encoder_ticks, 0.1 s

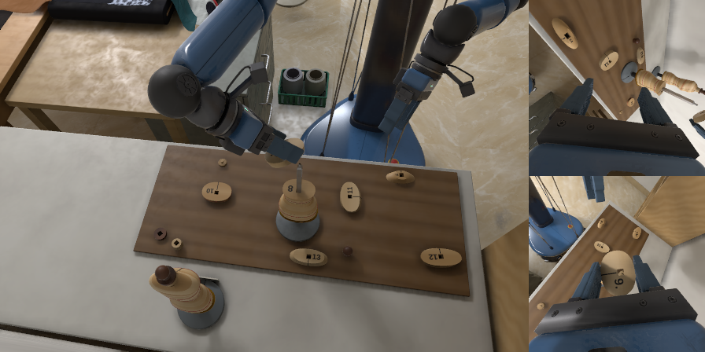R joints 8 60 35 42 -113 37, 674 -159 331, -24 66 -71, 61 67 41, 55. L joints -26 -8 121 -2 -74 -89, 475 29 204, 59 -25 -77, 69 -34 64, 79. Torso joints 803. Base. Camera 1021 -45 891, -44 -20 -88, -31 95 -6
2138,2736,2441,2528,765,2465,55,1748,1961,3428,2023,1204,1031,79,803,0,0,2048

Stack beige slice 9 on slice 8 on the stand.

2112,2715,2508,2502,763,2703,45,1748,1961,3428,2023,1204,1031,79,803,0,0,2048
